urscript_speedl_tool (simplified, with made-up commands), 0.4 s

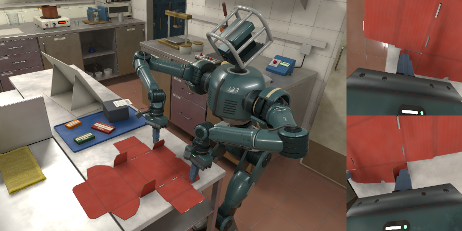R -56 707 994, 0 96 -27, -64 21 74, 0. L 101 735 794, -15 98 -12, -62 0 78, 0. Base. Camera 751, 2 50 87, 100 -3 0

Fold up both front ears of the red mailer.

right: speedl(in_tool([-0.013, -0.050, 0.084, -0.01, 0.01, -0.01]), a=5)
right: rq_move(254)
left: speedl(in_tool([0.003, -0.002, -0.012, 0.00, 0.00, 0.00]), a=5)
left: rq_move(254)
set_base([0.000, 0.000, -0.002])
